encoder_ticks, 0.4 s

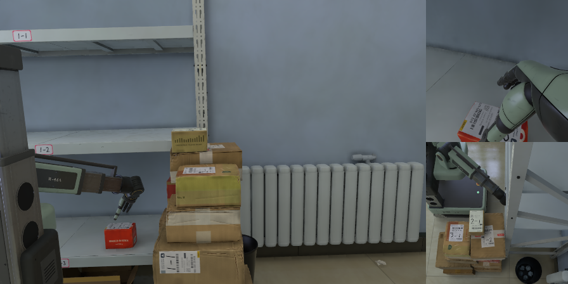R joints 36 71 75 75 50 -62 -47, 579 -191 480, 0 50 -87, 100 0 0, 96, tips 15 -12 123, 21 104 125, 4 106 125, -13 107 121. Torso joints 320. Camera -884 -644 1055, 99 -1 -16, -2 -100 -3
2459,2852,75,75,2617,1338,1511,96,15,-12,123,21,104,125,4,106,125,-13,107,121,320

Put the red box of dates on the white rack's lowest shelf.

2534,2865,67,67,2610,1275,1471,96,15,-13,123,21,106,124,4,106,125,-13,107,121,320
